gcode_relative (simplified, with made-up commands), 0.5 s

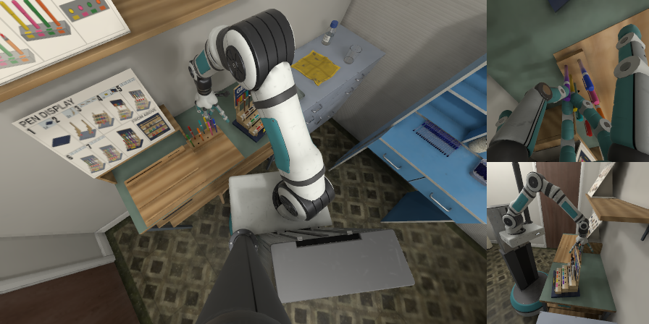R 549 299 1010, -5 7 -100, -68 73 8, 6, tips 0 -11 146, 99 -32 140, 6 9 146, -7 9 146, -100 -32 140. Base. Camera -2 183 1705, 36 -4 -93, -11 -99 0

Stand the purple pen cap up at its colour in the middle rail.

G91 G1 X-9.8 Y-11.0 Z60.4 A2.8 B-2.6 C-0.3 S0.0
M100 (index) -4.1 1.4 2.8
M100 (little) 4.8 1.4 3.0
